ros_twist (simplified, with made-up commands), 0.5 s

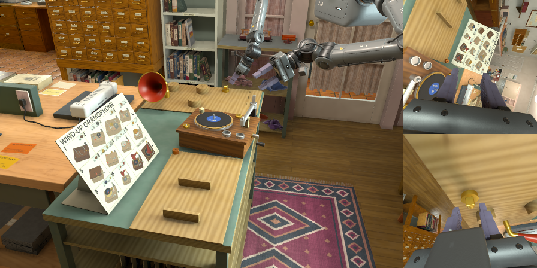R 356 -446 80, 47 -25 -85, 49 87 1, 37. L 506 256 344, 88 2 -47, 47 -7 88, 43. Base. Camera 1021 1378 798, -22 -85 -49, -97 26 -1

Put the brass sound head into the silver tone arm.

right_twist: {linear: {x: 0.036, y: -0.019, z: -0.061}, angular: {x: 0.00, y: 0.01, z: -0.05}}
right_gripper: {position: 0.037}
left_twist: {linear: {x: 0.000, y: 0.000, z: 0.000}, angular: {x: 0.00, y: 0.00, z: 0.00}}
left_gripper: {position: 0.043}
cmd_vel: {linear: {x: 0.000, y: 0.000}, angular: {z: 0.000}}
